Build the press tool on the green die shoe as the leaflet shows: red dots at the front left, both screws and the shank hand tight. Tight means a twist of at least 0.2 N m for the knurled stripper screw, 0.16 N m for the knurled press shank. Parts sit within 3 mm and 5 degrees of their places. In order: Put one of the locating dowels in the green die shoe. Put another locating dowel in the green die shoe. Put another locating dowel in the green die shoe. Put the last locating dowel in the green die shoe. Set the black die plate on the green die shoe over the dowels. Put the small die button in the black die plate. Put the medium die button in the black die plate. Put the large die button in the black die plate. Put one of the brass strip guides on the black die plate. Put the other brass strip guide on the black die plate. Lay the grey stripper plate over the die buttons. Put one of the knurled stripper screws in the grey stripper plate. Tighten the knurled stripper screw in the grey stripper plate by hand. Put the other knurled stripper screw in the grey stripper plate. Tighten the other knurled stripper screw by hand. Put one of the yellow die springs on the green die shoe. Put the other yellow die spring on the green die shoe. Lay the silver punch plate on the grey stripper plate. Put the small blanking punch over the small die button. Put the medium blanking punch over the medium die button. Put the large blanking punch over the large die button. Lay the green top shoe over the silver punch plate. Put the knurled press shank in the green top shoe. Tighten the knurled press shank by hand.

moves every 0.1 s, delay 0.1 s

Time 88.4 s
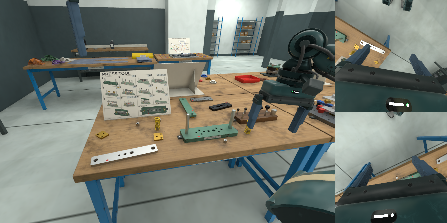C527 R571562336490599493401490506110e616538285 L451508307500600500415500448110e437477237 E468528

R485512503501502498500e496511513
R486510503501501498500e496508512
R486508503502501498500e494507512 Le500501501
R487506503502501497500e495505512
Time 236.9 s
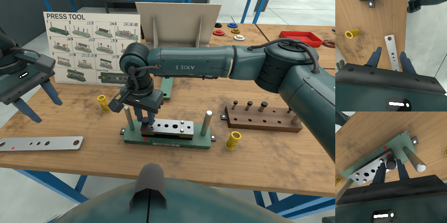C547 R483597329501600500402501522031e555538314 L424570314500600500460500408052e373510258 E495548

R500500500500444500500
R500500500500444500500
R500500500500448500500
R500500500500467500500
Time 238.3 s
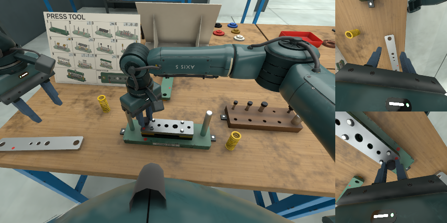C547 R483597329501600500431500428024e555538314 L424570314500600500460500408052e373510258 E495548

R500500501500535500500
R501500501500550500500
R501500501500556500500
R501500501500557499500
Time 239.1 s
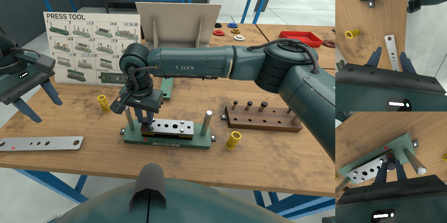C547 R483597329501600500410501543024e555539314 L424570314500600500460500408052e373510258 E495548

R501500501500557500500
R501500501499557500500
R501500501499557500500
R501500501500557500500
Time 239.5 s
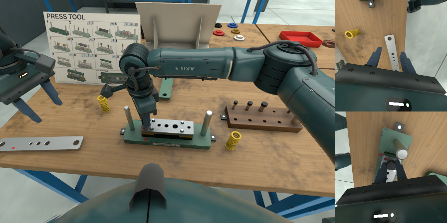C547 R483598329501600500472500596024e555540314 L424570314500600500460500408052e373510258 E495548

R501500501500556499500
R501499501499557500500
R501499501499557500500
R501499501499557500500
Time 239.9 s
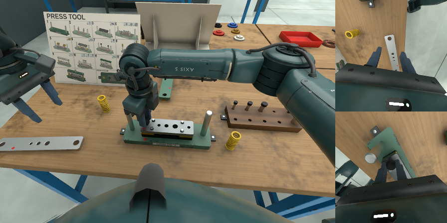C547 R483598329501600500561499579024e555541314 L424570314500600500460500408052e373510258 E495548

R501499501500557500500
R501499501500557500500
R501499501499557500500
R501499501499557500500
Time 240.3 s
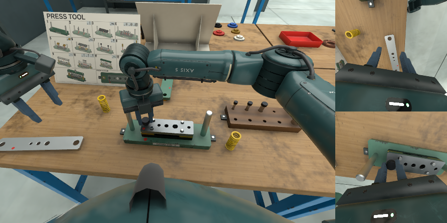C547 R483598329501600500600499508024e555543314 L424570314500600500460500408052e373510258 E495548

R501499501500557500500
R501499501500557500500
R501499501500557500500
R501499501500556500500e500500500
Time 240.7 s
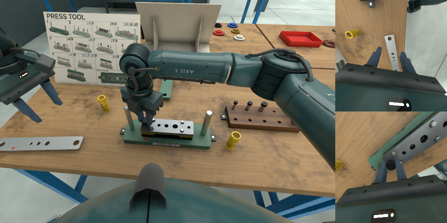C547 R483598328501600500572499431024e555544314 L424570314500600500460500408052e373510258 E495548

R500499501500556500500
R500499501500544500500
R500499501500522500500
hold
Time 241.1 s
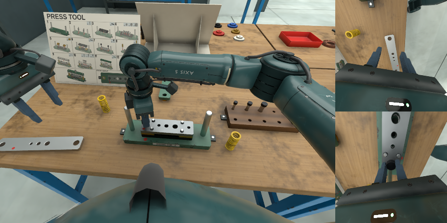C547 R483598328501600500515500401024e555545314 L424570314500600500460500408052e373510258 E495548

hold
R500498501500500500510
R500498501500500500507
hold
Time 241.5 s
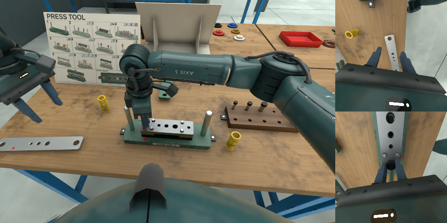C547 R483598328501600500510500400024e555545314 L424570314500600500460500408052e373510258 E495548

R500500500
R500500500500496500500
R500501499500477500500
R500501499500456500500
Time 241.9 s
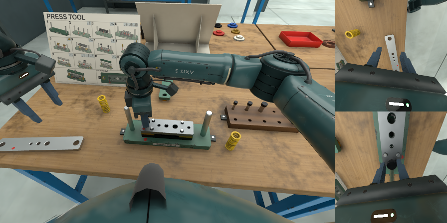C547 R483598329501600500516500401031e555545314 L424570314500600500460500408052e373510258 E495548

R500500500500446500500
R500500500500445500500
R500500500500444500500
R500500500500444500500
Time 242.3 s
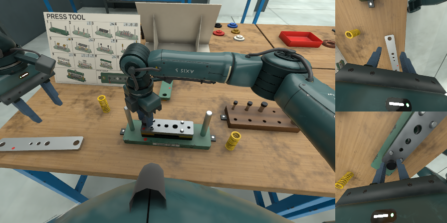C547 R483598329501600500581499442031e555543314 L424570314500600500460500408052e373510258 E495548

R500500500500444500500
R500500500500444500500
R500500500501444500500
R500500500501444500500
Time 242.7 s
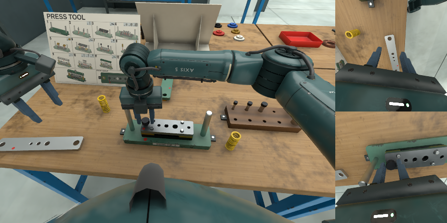C547 R483598329501600499599499511031e555542314 L424570314500600500460500408052e373510258 E495548

R500500500500444500500
R500500500500444500500
R500500500500444500500
R500500500500444500500
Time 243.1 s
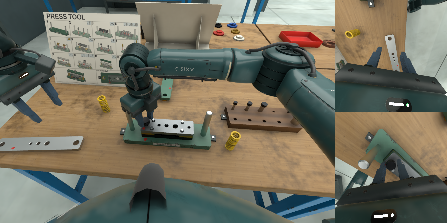C547 R483598329501600500550499587031e555540314 L424570314500600500460500408052e373510258 E495548

R500500500500444500500
R500500500500444500500
R500500500500444500500
R500500500500444500500
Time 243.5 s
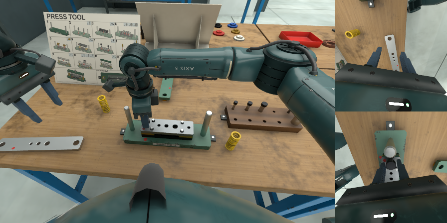C547 R483598329501600500469500595031e555539314 L424570314500600500460500408052e373510258 E495548

R500500500500444500500
R500500500500444500500
R500500500500444500500
R500500500500444500500
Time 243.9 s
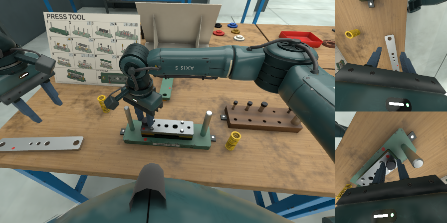C547 R483598329501600500409501541031e555538314 L424570314500600500460500408052e373510258 E495548

R500500500500444500500
R500500500500444500500
R500500500500444500500
R500500500500448500500
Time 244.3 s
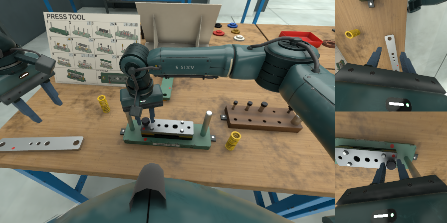C547 R483598329501600500408501460031e555538314 L424570314500600500460500408052e373510258 E495548

R500500500500468500500
R500500500500488500500
hold
hold
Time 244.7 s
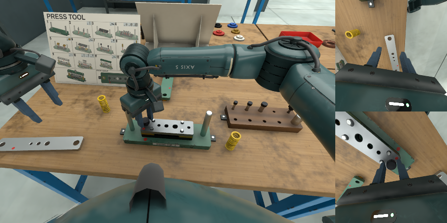C547 R483598329501600500431500428031e555538314 L424570314500600500460500408052e373510258 E495548

R500500500500500500469
hold
hold
hold
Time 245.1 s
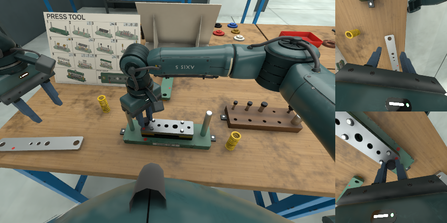C547 R483598329501600500431500428024e555538314 L424570314500600500460500408052e373510258 E495548

R501500501500504500500
R501500501500524500500
R501500501500544499500
R501500501500554499500
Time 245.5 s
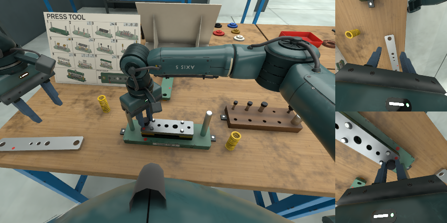C547 R483598329501600500416500445024e555538314 L424570314500600500460500408052e373510258 E495548

R501500501500557500500
R501499501500557500500
R501499501500556500500
R501499501500557500500
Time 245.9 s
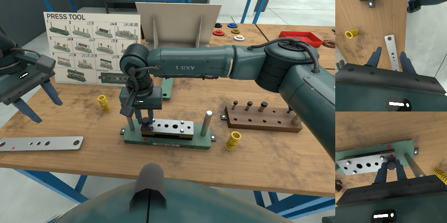C547 R483598329501600500401501514024e555538314 L424570314500600500460500408052e373510258 E495548

R501499501500557500500
R501499501500557500500
R501499501499557500500
R501499501499557500500
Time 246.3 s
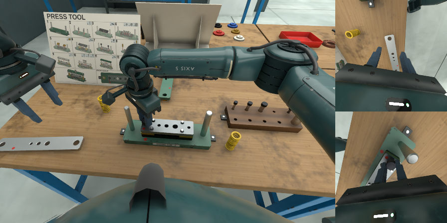C547 R483598329501600500453500588024e555540314 L424570314500600500460500408052e373510258 E495548

R501499501499557500500
R501499501500556500500
R501499501500557500500
R501499501499557500500
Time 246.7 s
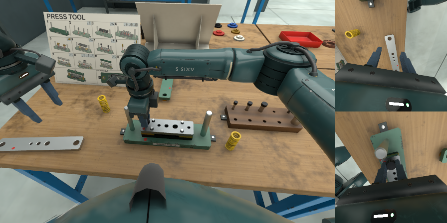C547 R483598329501600500534499594024e555541314 L424570314500600500460500408052e373510258 E495548

R501499501499557500500
R501499501499557500500
R501499501499556500500
R501499501500557500500
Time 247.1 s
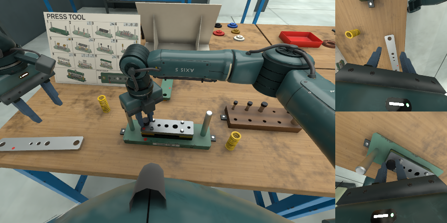C547 R483598329501600500588499547024e555542314 L424570314500600500460500408052e373510258 E495548

R501499501500557500500
R501498501500557500500
R501498501500557500500
R501498501500557500500
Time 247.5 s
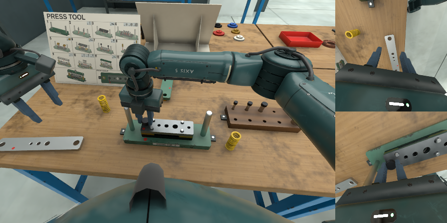C547 R483598328501600500590499457024e555543314 L424570314500600500460500408052e373510258 E495548

R501498501500557500500
R501498501500556500500
R501498501500552500500
R501498501500534500500
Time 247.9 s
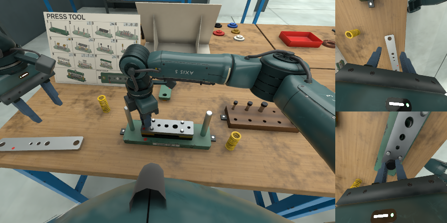C547 R483598328501600500530500405024e555545313 L424570314500600500460500408052e373510258 E495548

hold
hold
R501498501500501500500
hold
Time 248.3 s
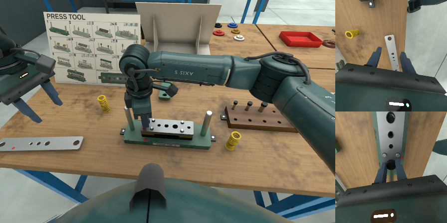C547 R483598328501600500511500401024e555545313 L424570314500600500460500408052e373510258 E495548

R501498501500501500510
R501498501500500500507
hold
hold
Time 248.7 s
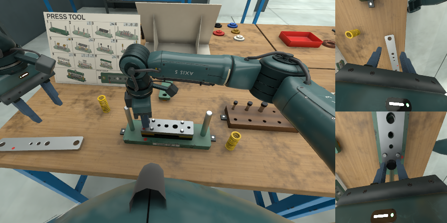C547 R483598329501600500510500401031e555545313 L424570314500600500460500408052e373510258 E495548

R499500500500497500500
R499500500500477500500
R500500500500456500500
R500500500500446500500
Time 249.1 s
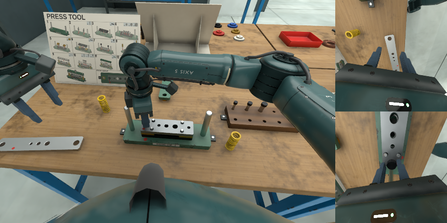C547 R483598329501600500533500405031e555544314 L424570314500600500460500408052e373510258 E495548

R500500500500444500500
R500500500500444500500
R500500500500444500500
R500500500500444500500
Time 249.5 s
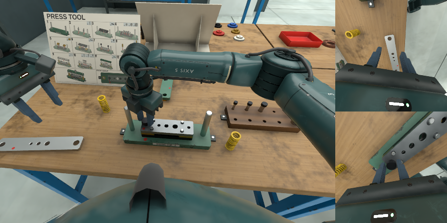C547 R483598329501600500592499460031e555543314 L424570314500600500460500408052e373510258 E495548

R500500500500444500500
R500500500500444500500
R500500500500444500500
R500500500500444500500
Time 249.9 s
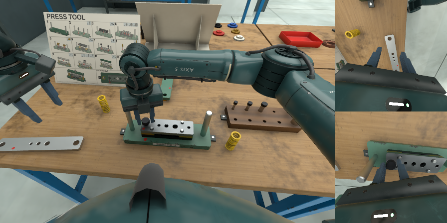C547 R483598329501600500591499541031e555541314 L424570314500600500460500408052e373510258 E495548

R500500500500444500500
R500500500500444500500
R500500499500444501500
R500500499500444501500
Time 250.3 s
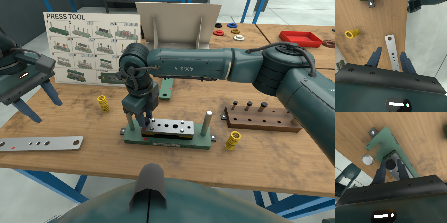C547 R483598329501600500531500595031e555540314 L424570314500600500460500408052e373510258 E495548

R501500500500444500500
R500500500500444500500
R500500500500444500500
R500500500500444500500
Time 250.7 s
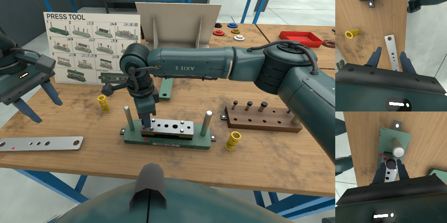C547 R483598329501600500451501587031e555539314 L424570314500600500460500408052e373510258 E495548

R500500500500443500500
R500500500500444500500
R500500500500444500500
R500500500500444500500
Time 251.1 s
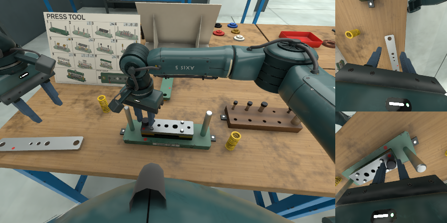C547 R483598329501600500402501521031e555538314 L424570314500600500460500408052e373510258 E495548

R500500500500444500500
R500500500500444500500
R500500500500449500500
R500500500500468500500
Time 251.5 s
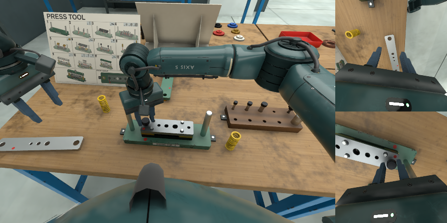C547 R483598329501600500418501442031e555538314 L424570314500600500460500408052e373510258 E495548

R500500500500488500500
hold
hold
R500500500500501500469
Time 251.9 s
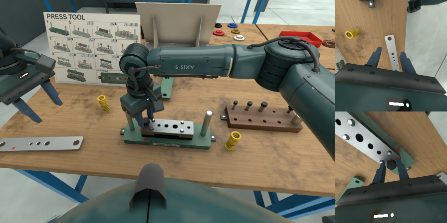C547 R483598329501600500431501428031e555538314 L424570314500600500460500408052e373510258 E495548

hold
R500500501
hold
R500500501500503500500
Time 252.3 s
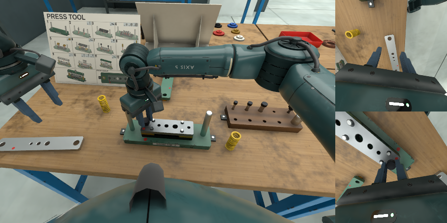C547 R483598329501600500431501428024e555538314 L424570314500600500460500408052e373510258 E495548

R500500501500519500500
R500500501500536500500
R500500501500548500500
R500500501500554500500
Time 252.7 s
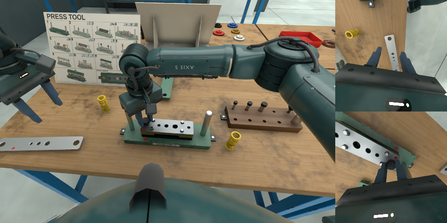C547 R483598328501600500410501457024e555538314 L424570314500600500460500408052e373510258 E495548

R501500501500556500500
R501500501500557500500
R501500501500557500500
R501500501500557500500
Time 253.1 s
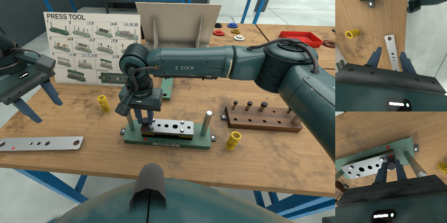C547 R483598328501600500407501537024e555539314 L424570314500600500460500408052e373510258 E495548

R501500501500557500500
R501500501500557500500
R501499501500557500500
R501499501500557500500
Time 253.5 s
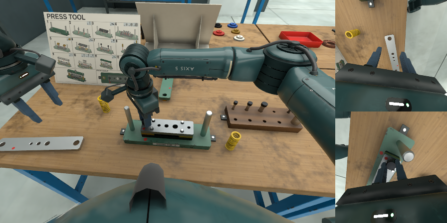C547 R483598329501600500465500594024e555540314 L424570314500600500460500408052e373510258 E495548

R501499501500557500500
R501499501500557500500
R501499501499557500500
R501499500499557500500
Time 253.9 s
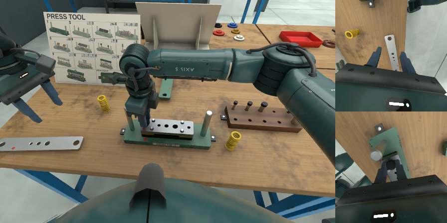C547 R483598329501600500546499589024e555541314 L424570314500600500460500408052e373510258 E495548

R501499500499557500500
R501499500499556500500
R501499500499557500500
R501499500500557500500
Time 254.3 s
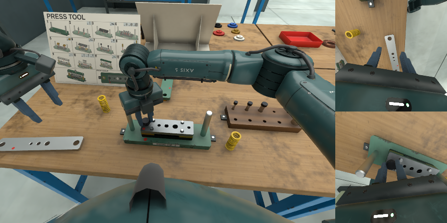C547 R483598329501600500597499526024e555542314 L424570314500600500460500408052e373510258 E495548

R501499500500557500500
R501499501500556500500
R501499500499550500500e501499500
R500499500499543500500
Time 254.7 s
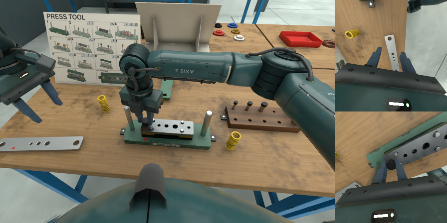C547 R483598329501600500585499448025e555543314 L424570314500600500460500408052e373510258 E495548

R500499500500526500500
hold
hold
hold
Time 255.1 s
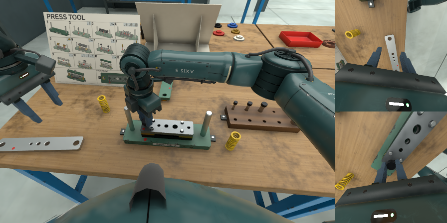C547 R483598329501600500566499425024e555543314 L424570314500600500460500408052e373510258 E495548

hold
hold
R499499500
hold
hold
R499499500500501500511
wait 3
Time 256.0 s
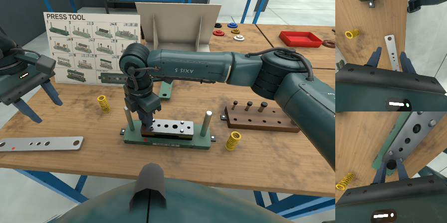C547 R483598329501600500565499424035e555543314 L424570314500600500460500408052e373510258 E495548

hold
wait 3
R501501500
hold
hold
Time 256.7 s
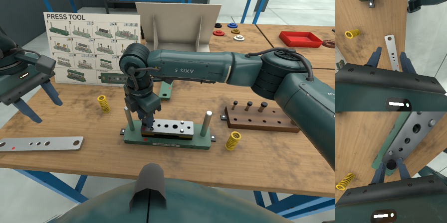C547 R483598329501600500565499424035e555543314 L424570314500600500460500408052e373510258 E495548

hold
R500493500 L502502506500499500500
R500486500500500500508 L504505514500497500500
R502479500500499500500 L508510526500495500500
R506477501500496500500 L511515536500493500500
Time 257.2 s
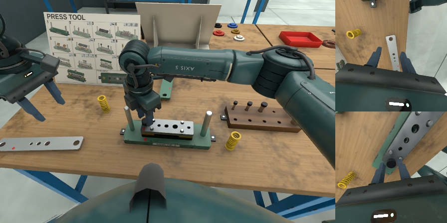C547 R483595329501600500565499424035e555542314 L424571317500600500462500408052e374510261 E495548

R514484503500490500500 L513518543500491500500
R523494504500485500500 L514518546500490500500
R533499505500479500500 L514518547501490500500e530504537
R539500506500474500500 L514519547501490500500e532506535
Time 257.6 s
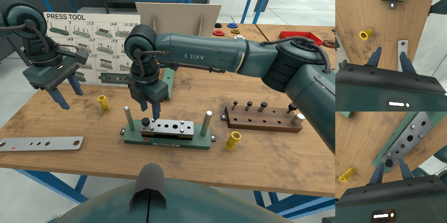C547 R490588330501600500577499437043e564538313 L431579336500600499475499403052e387511280 E495548

R541500506500472500500 L513517544501491500500
R541500506500472500500 L511516537501492500500
R541500506500472500500 L508518526501495500500
R542500506500472499500 L504521515501497500500
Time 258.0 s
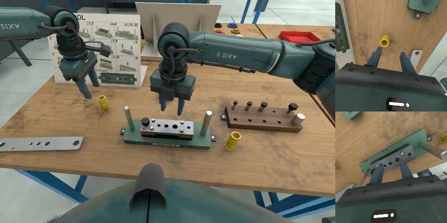C547 R508588332500600500596500473043e581538309 L436587354500600500488500401052e399516291 E495548

R542500506500472499500 L501520507
R541500506500472500500 L500516502
R541500506500472500500 L500509500
R541500506500472499500
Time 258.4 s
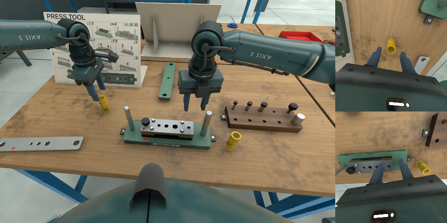C547 R526588334500600500599500515043e596538302 L437595356500600500490500401052e401520293 E495548

R541500506500472499500
R541500506500472500500
R542500506500472500500
R542500506500472499500
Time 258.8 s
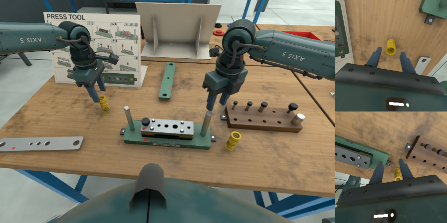C547 R544588336500600500584500554043e607538293 L437595356500600500490500401052e401520293 E495548

R542500506500472499500
R542500506500472500500
R542500506500472500500
R541500507500472500500
